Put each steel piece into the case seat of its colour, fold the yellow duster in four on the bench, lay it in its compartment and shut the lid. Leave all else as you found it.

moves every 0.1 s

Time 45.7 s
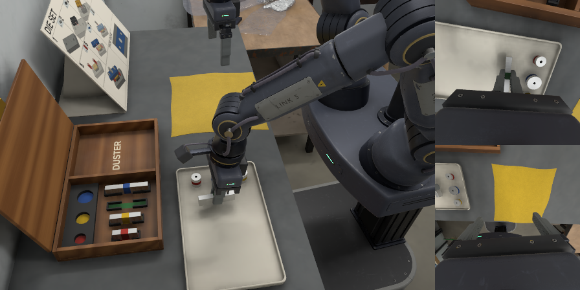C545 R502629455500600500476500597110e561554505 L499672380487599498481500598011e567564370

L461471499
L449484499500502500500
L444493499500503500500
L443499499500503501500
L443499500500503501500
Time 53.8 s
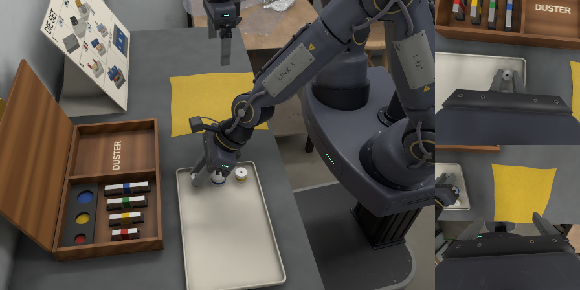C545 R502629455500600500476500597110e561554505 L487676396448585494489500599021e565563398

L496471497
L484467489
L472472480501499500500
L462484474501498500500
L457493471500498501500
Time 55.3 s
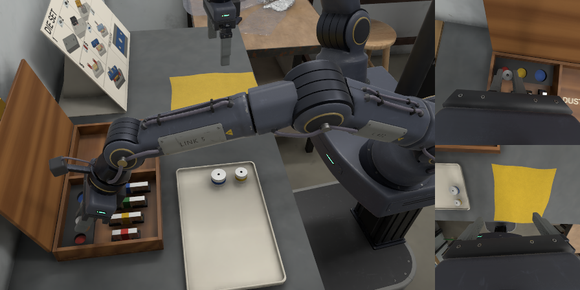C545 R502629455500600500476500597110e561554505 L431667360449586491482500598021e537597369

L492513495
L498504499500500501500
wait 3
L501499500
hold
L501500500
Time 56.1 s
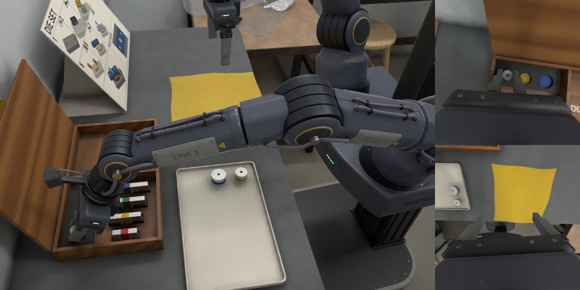C545 R502629455500600500476500597110e561554505 L429671358448585491482500598021e535601369

L502501500
L502503500
L501504500
L501505500
L501505500
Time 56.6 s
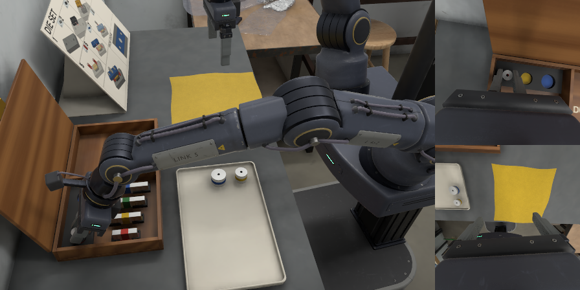C545 R502629455500600500476500597110e561554505 L429673358448585491482500598021e535602369

hold
hold
hold
L501500500
L501502500500500500510
L501502500500500500507
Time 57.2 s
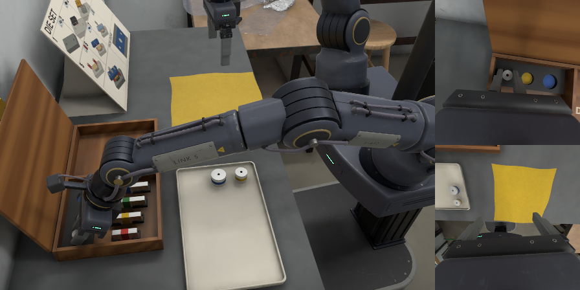C545 R502629455500600500476500597110e561554505 L429675358448585491482500598021e535603369

hold
hold
hold
hold
L502496501
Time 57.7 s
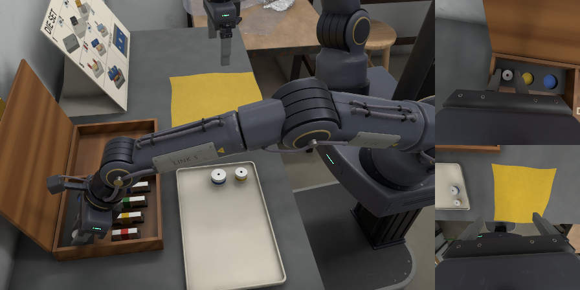C545 R502629455500600500476500597110e561554505 L429675358448585491482500598028e535603369

L503484501
L507472503500500501520
L521472510
L536480518500502500500
L545490522
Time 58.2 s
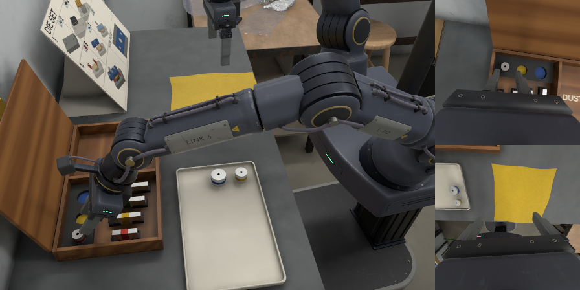C545 R502629455500600500476500597110e561554505 L437665362447585491483500599042e542589369

L547496524500502500500
L548499525500503499500
L549499525500503499500
L549499524500503499500
L549499524
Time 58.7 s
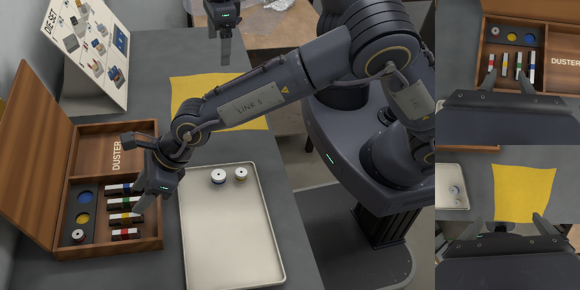C545 R502629455500600500476500597110e561554505 L461664374447585493488500599048e557570374

L549500524500502500500
L549500524500503500500
L549499524500503499500
L548499524500503499500
L547500524
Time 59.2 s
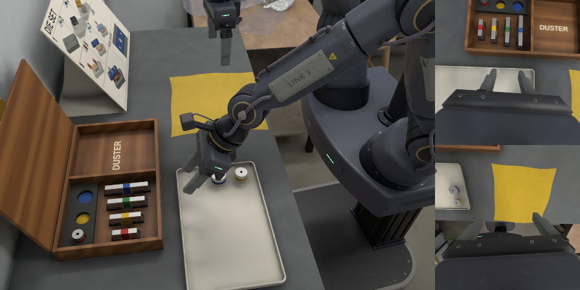C545 R502629455500600500476500597110e561554504 L486664386447585496492500600048e572558382

L549500525500502500500
L548503524500502500500
L546507523500502500500
L538511519
L528512514
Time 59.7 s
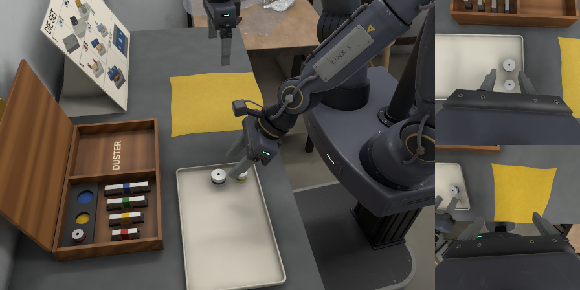C545 R502629455500600500476500597110e561554504 L509666397446584497495500600048e586553397

L515508507
L506503502
hold
L501500500
L501501500
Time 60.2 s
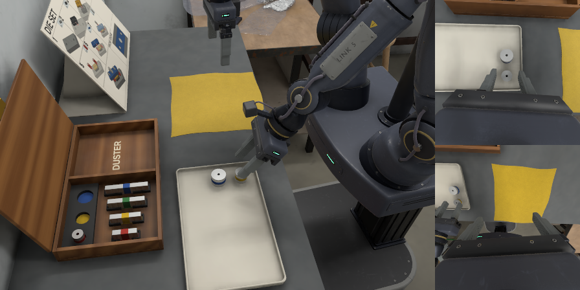C545 R502629455500600500476500597110e561554504 L513669399447585497495500600048e587553403

L501507500
L501514500
L501517500
L501514500e485509519
L501508500e491506512
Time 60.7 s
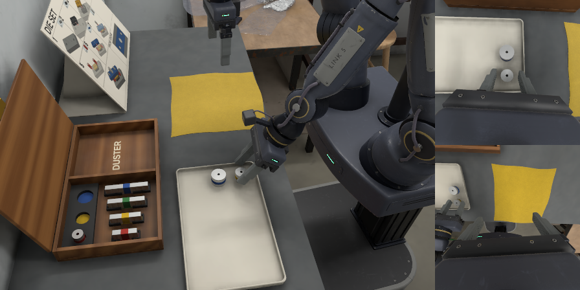C545 R502629456500600500476500597110e561554504 L513675399447585497495500600048e581556410

L501503500e496503504
L501500500e499500500
L501499500500500500460e500500499
L501499500500500500460
L501499500500500500460
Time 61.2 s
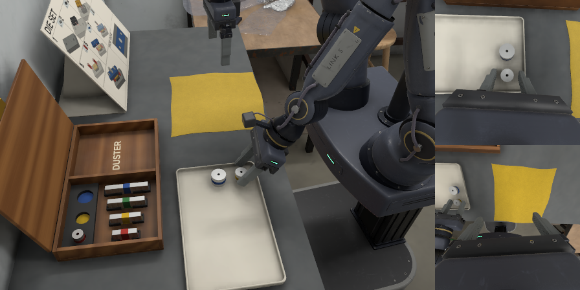C545 R502629456500600500476500597110e561554504 L513676399447585497495500600048e580557411

hold
L501500500500500500460
hold
L500497500
L499485500
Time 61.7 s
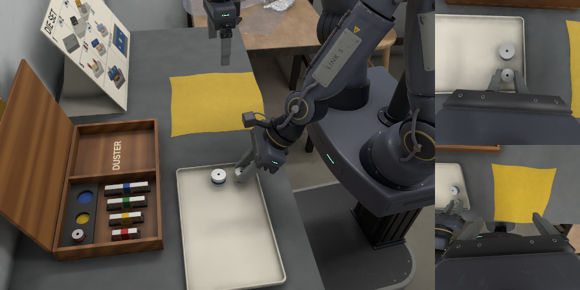C545 R502629456500600500476500597110e561554504 L513676399447585497495500600027e580557411

L496472498
L484468494
L469471489
L456481484500499500500
L452492482
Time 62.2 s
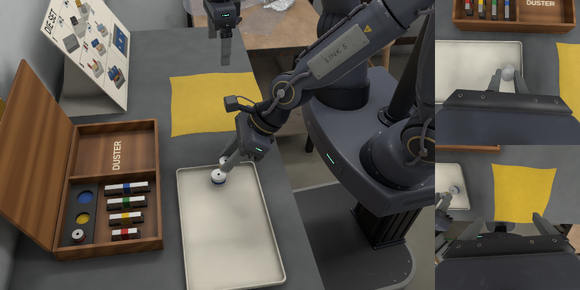C545 R502629455500600500476500597110e561554504 L501663395447585497495500600027e583554389

L451499483500498500500
L450500483
L450500483500499501500
L450500482500499501500
L451499483500499501500e469523482
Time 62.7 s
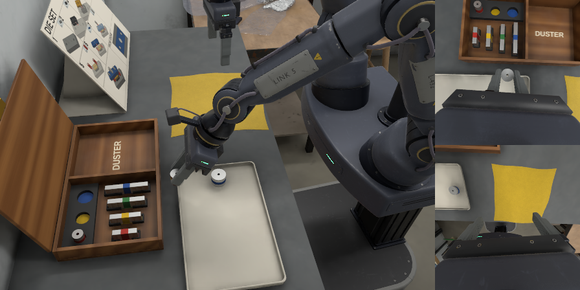C545 R502629455500600500476500597110e561554505 L475663386448585496492500600027e565563380

L451499483500499501500
L450499482500498501500
L451499483
L451499484500499501500
L451500483500499501500
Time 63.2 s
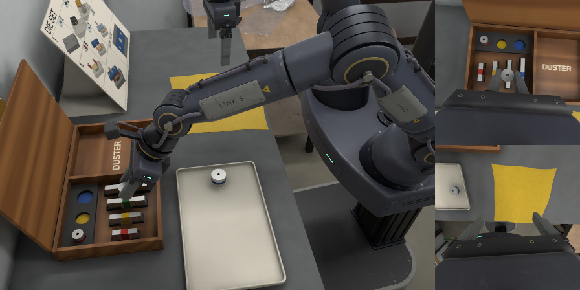C545 R502629455500600500476500597110e561554505 L449663378448585495490500599027e549578374

L450503483500499501500
L453508484500499501500
L465515488
L480518493
L491513497
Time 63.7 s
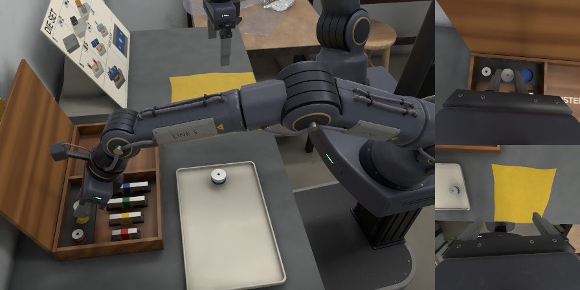C545 R502629455500600500476500597110e561554505 L428670371448585494489500599027e535599373

hold
L501499501
hold
hold
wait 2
L501500500
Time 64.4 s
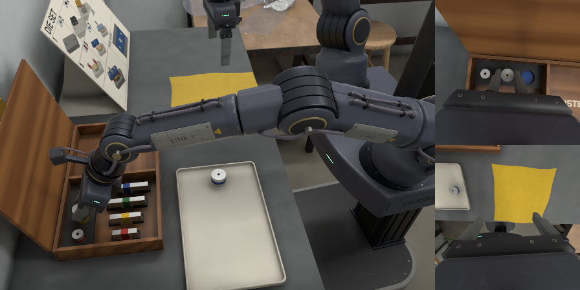C545 R502629455500600500476500597110e561554505 L427671371447585494489500599027e534600374

L501501500
L501503500
L501504500
L501505500
L501504500
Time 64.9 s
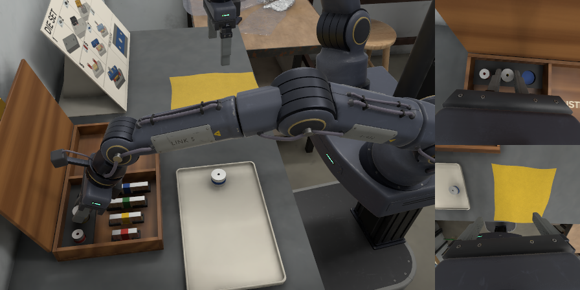C545 R502629455500600500476500597110e561554505 L427672371447584494489500599027e534601374

hold
L501499500500500500500
hold
hold
hold
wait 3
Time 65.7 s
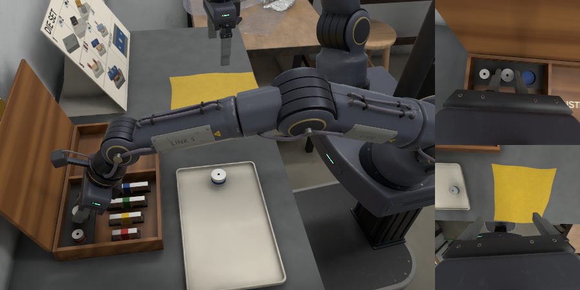C545 R502629455500600500476500597110e561554505 L427672371447584494489500599027e534601374

L502498500500500499500
L502497499
hold
hold
L502500500
L502503500
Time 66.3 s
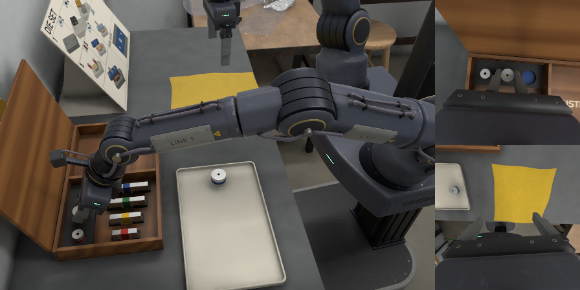C545 R502629455500600500476500597110e561554505 L428672371448585494489500599027e534601373

L501505500
hold
hold
hold
L501501500
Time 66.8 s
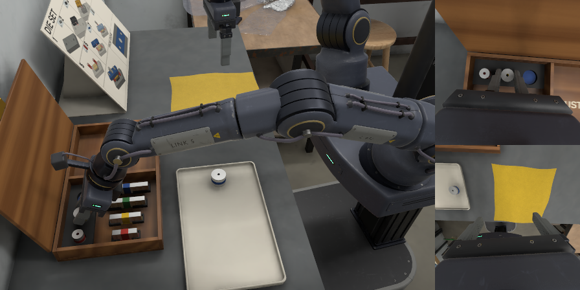C545 R502629455500600500476500597110e561554505 L428674371447585494489500599027e534602373

L501502500500500501510
L501502500500500501507
hold
hold
L502497501
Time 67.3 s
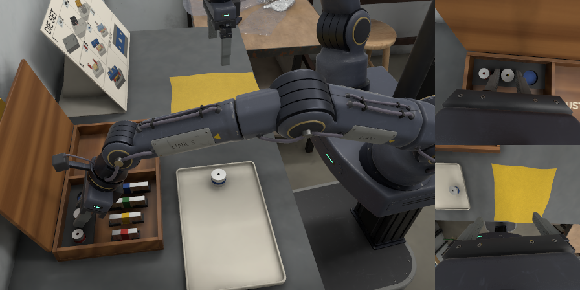C545 R502629455500600500476500597110e561554505 L427675371447584494489500599034e534602373

L504484502
L509470503500500500520
L524470509500501500500
L541482516500502500500
L551491519500503500500
